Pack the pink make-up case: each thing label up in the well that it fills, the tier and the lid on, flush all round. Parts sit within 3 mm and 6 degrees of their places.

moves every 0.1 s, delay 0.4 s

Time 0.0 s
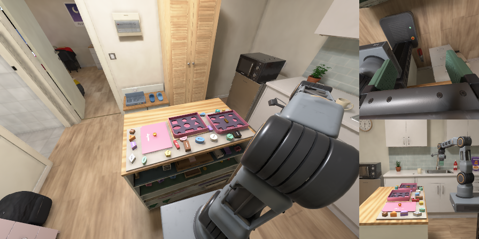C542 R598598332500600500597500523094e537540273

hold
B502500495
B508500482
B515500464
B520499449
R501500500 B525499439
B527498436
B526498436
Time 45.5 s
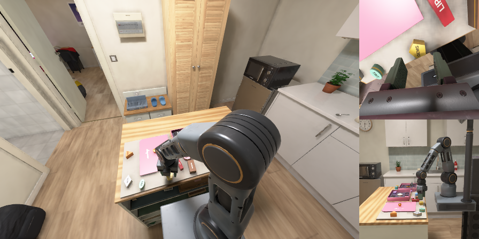C541 R483656320500600500599500488052e520541279

R500518500
R500509500
hold
hold
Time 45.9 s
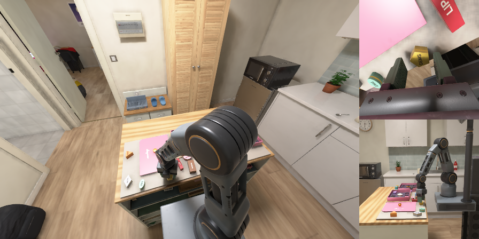C542 R482665321500600500599500486052e514544286

R500499500500500500475
hold
hold
hold
hold
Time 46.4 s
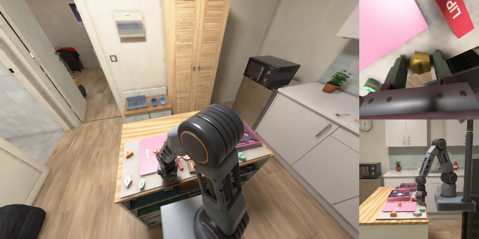C542 R482668321500600500599500486052e512545288

hold
hold
hold
R500494500
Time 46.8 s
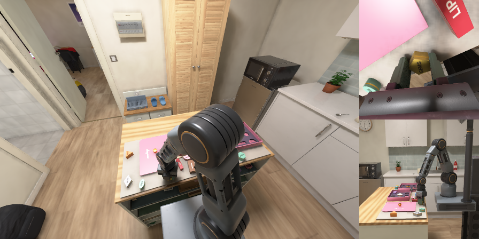C542 R482668321500600500599500486037e512545288

R502487500
R507478503
R515472508
R527473515
R537479520
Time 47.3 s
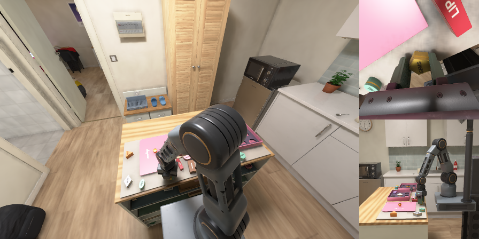C542 R483665321500600500599500486037e514544286

R543488524
R545495525500499499500
R545499526
R546500525
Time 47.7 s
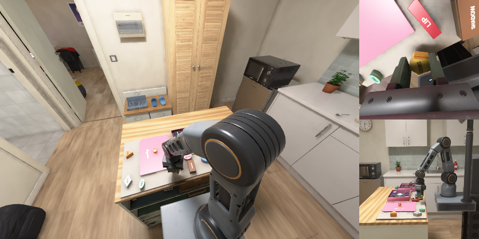C542 R494654327499600500599501486037e524541278

R546500525
R546500526500499499500
R546501526
R547501526
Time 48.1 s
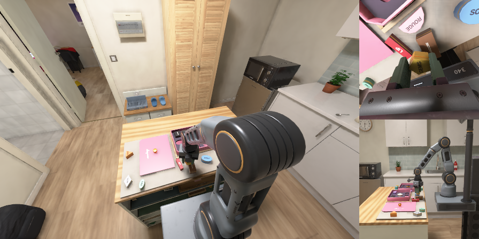C542 R516652339499600500599501487037e527541280

R547500526
R546500526
R546501526501499499500
R546501526
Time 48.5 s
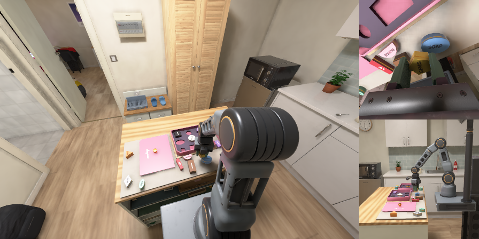C542 R534652349499600499599500488037e531543288

R546501526500499500500
R547501527
R547501527
R547500526
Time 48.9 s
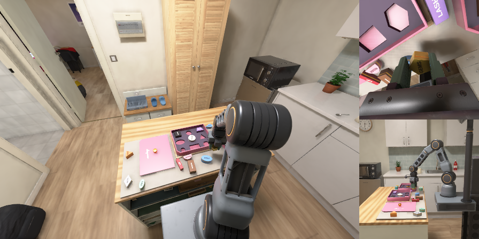C542 R557652361500600500599500489037e538546298

R546500526
R546501526500499499500
R546501526
R546501526
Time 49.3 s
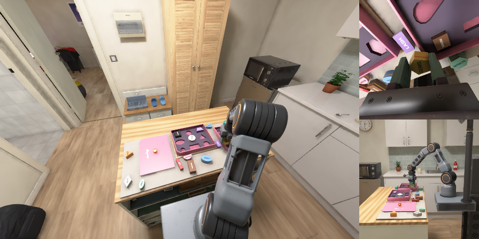C542 R577652373499600500599501490037e548553307

R547501527
R546502526
R543503524501499500500
R538505522
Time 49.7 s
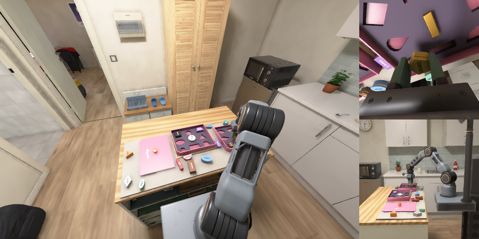C542 R597652384500600499600500490037e558564316

R529507517
R519508512
R510505506
hold
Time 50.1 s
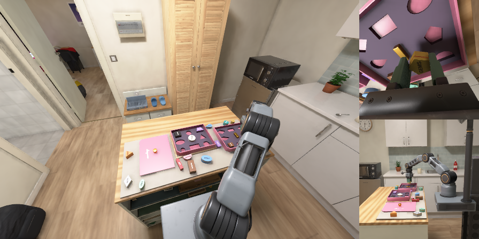C542 R614653393499600500600501491037e569580324

hold
hold
hold
R499508500
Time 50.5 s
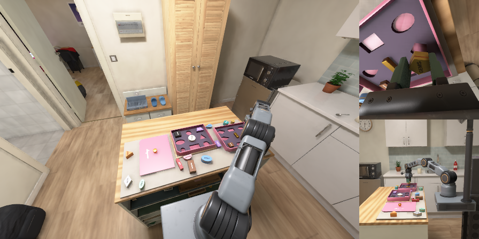C542 R619655395500600500600500491037e572589327

R499516500
R499519500
R499517499
R500514500
R500510500
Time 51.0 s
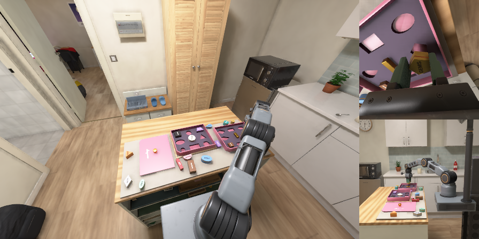C542 R619659396500600500600500491037e572589327

R500506500
hold
hold
hold
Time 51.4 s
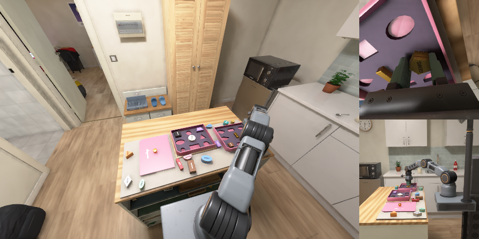C542 R618665395500600500600500491037e572592328

R500500500500500500510
R500500500500500500509
hold
hold
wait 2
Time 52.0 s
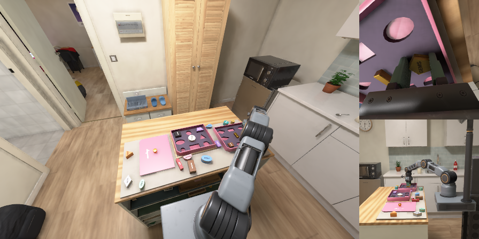C542 R618665395500600500600500491038e572592328

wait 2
R500488500
R499478498
R494477489500499500500
R487483478500498500510
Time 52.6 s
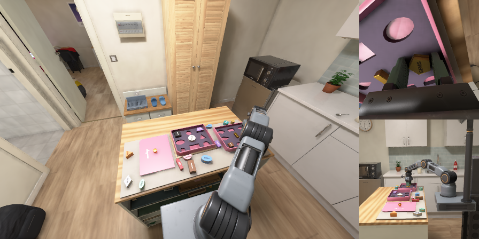C542 R618665395500600500600500491046e572592328

R481488469500497500500
R477492462500497500500
R475496460499497500500
R475499460499496500500
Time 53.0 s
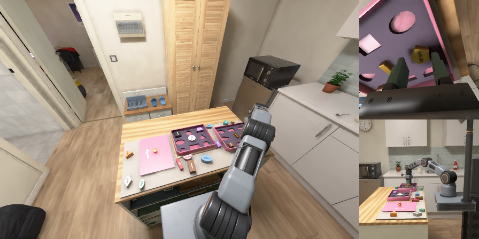C542 R617658392500600500600500492046e570581324

R475500460500496500500
R476500461500496500500
R478500463499496501500
R480501467499497501500
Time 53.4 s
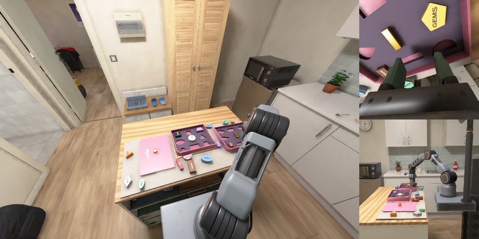C542 R605655374500600500600500498056e563563313

R484502474499497500500
R489502482
R494501491
hold
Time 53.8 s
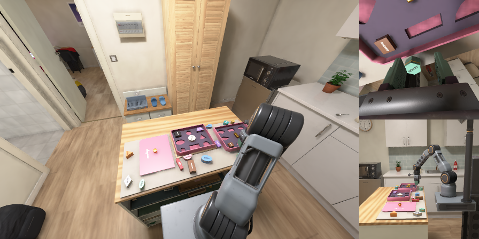C542 R597655359500600500600500503056e556553303

hold
hold
R501517500500503500500
R501532500500506500500
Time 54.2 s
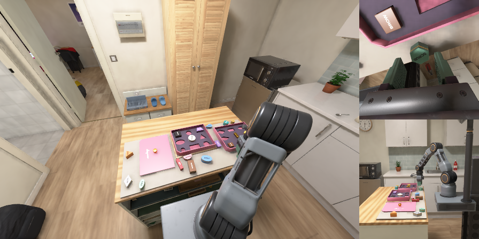C542 R592655353500600500600500505056e554551300

R500530500
R500518500
R500508500501500500500
hold
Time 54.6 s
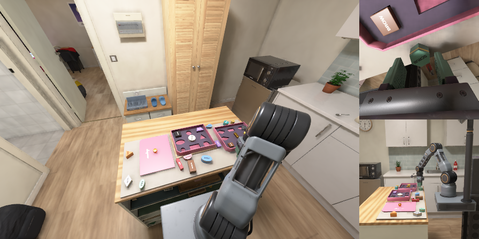C542 R593664353500600499600500500056e556554303

hold
R500499500500500500475
hold
R500500500
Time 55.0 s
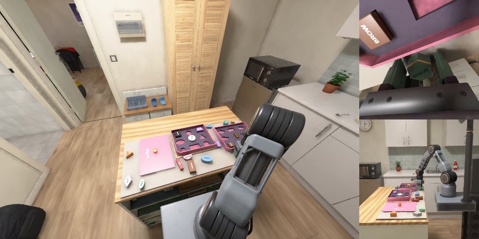C542 R593668353500600500600500500056e558556305

hold
hold
hold
hold
hold
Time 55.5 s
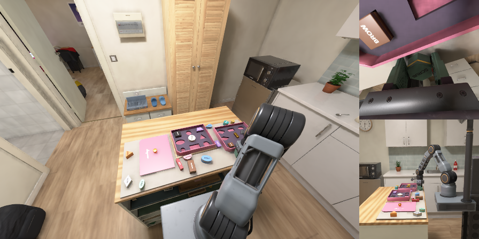C542 R593668353500600500600500500041e558556305

R500494500
R499487500
R494479502500497500500
R487473506500493500500
R475474511500489500500
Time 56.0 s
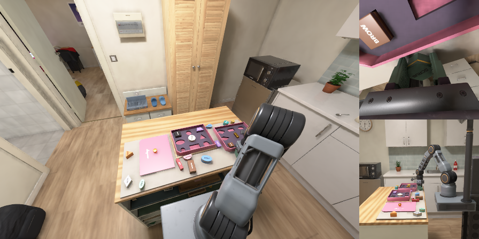C542 R593666353500600500600500500040e558555305

R465479516500485500500
R460487518499483500500
R459493519499483501500
R458498520500482501500
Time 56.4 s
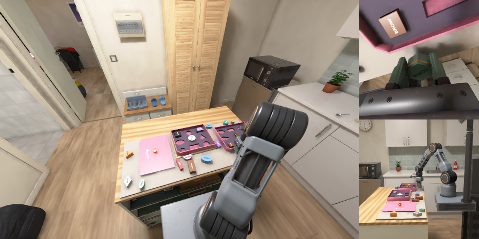C541 R587656356500600500600500510040e552551301

R458500520501482500500
R457500519501482500500
R457501519500482501500
R461502518500483501500
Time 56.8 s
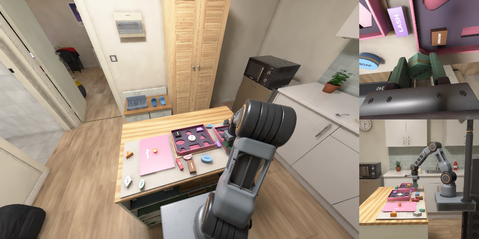C542 R566652365500600500592500539040e544549302

R465504516500484501500
R473505513500487500500
R482507508500490500500
R492504504
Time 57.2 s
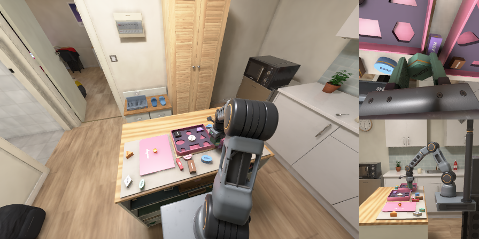C542 R548653373500600500579500562040e538550306

R498501501
R500500500
R500500500500500500500
R500502500
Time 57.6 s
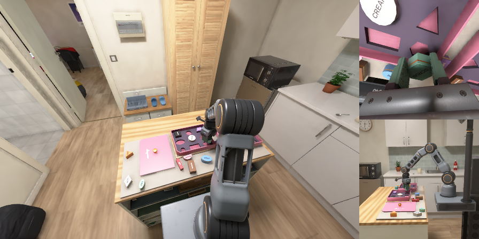C542 R541655376500600500571500571040e535552309

R500510500
R501519500
R501521500
R500518500
R500513500
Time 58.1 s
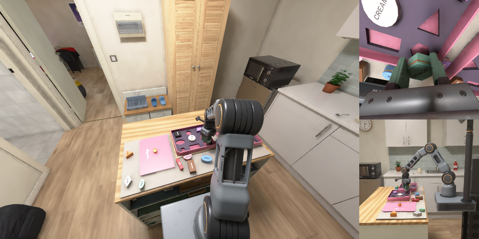C541 R541656376500600500571500571040e535553311

R500510500
R500506500
hold
hold
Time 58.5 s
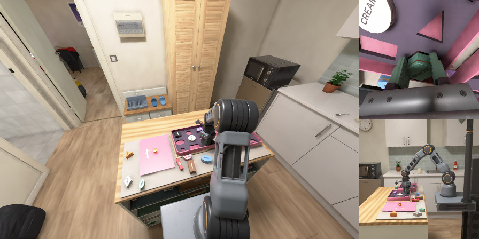C542 R541664376500600500571500571040e535556315

R500500500500500500510
R500500500500500500509
hold
hold
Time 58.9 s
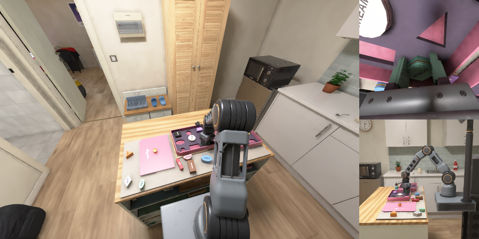C542 R541667376500600500571500571040e535557316

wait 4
R500494500
R500488500
R500484500
R499483499
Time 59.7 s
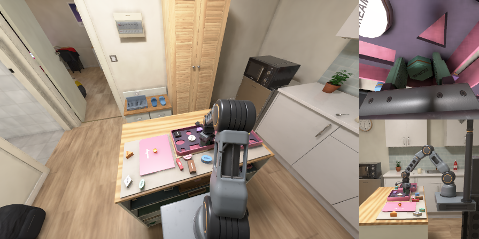C542 R541667376500600500571500571049e535557316

R494483489500503500500
R487484478500507500500
R480488468500510500500
R477494463500513500500
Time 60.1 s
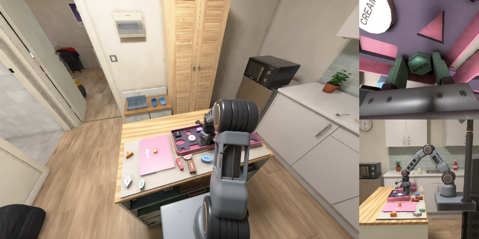C542 R541661376500600500571500571049e535554312

R476497461500516500500
R475499460499517500500
R475500459499517500500
R476501460500517501500
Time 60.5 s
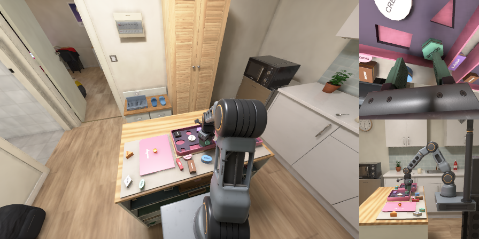C542 R535655365500600500579499562049e531547300

R477501463500516501500
R480501467499515500500
R484502474499513500500
R488503481500509500500
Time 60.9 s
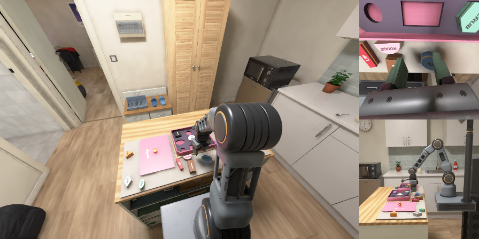C542 R523655346500600500593500537049e528543288

R494502491500505501500
hold
R500500500
hold
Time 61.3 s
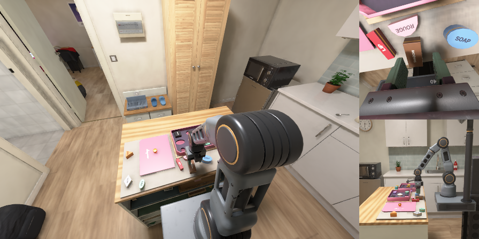C541 R516655335501600500598499520049e527541280

hold
R499502502
R499505503500501500500
R499513503
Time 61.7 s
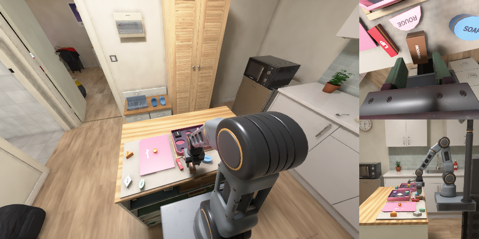C542 R515656333500600500599500517049e528541280

R500520501
R500521500
R500516500
R500508500
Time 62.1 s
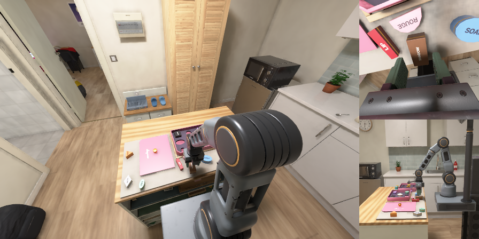C541 R514659334500600500599500516049e527542283

hold
R500500500
R500500500500500500476
hold
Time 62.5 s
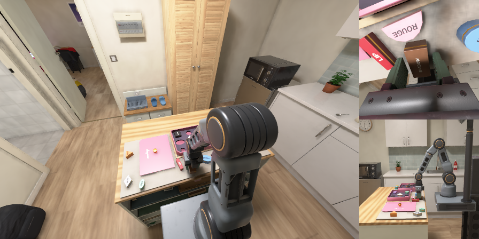C542 R514666334500600500599500516049e525544290

hold
hold
hold
hold
hold
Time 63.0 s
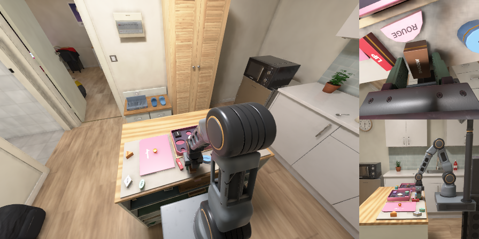C542 R514666334500600500599500516036e525544290

hold
R500492500
R500484501500501500500
R501479503500507500500
R502479507500513500500
R504480515500520500500
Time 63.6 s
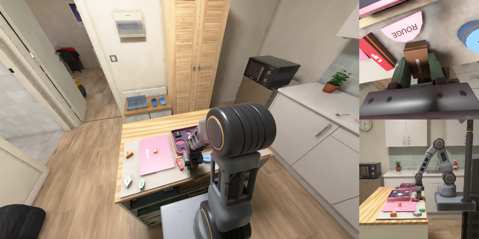C542 R514665334500600500599500516035e525543289

R505482522500526499500
R506486527500531499500
R507491529500533500500
R507495530500533500500
